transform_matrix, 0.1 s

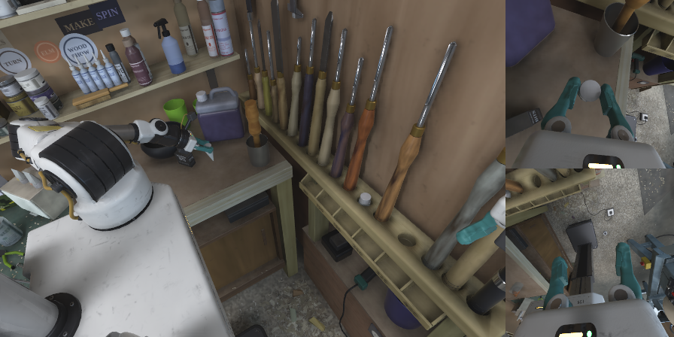R 455 -233 433, 0 0 -100, 0 -100 0, 72. L 303 545 132, 71 0 -71, 0 -100 0, 28. Camera 189 -251 748, 23 68 -70, 88 -45 -15
right matrix: 1.000 0.000 -0.002 0.455 0.000 -1.000 -0.002 -0.233 -0.002 0.002 -1.000 0.433; gripper: 0.072
left matrix: 0.705 0.004 0.709 0.303 0.003 -1.000 0.002 0.545 0.709 0.001 -0.705 0.132; gripper: 0.028

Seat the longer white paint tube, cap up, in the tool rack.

right matrix: 1.000 0.000 -0.001 0.455 0.000 -1.000 -0.001 -0.233 -0.001 0.001 -1.000 0.433
left matrix: 0.706 -0.005 0.708 0.307 -0.002 -1.000 -0.005 0.538 0.708 0.002 -0.706 0.132; gripper: 0.018
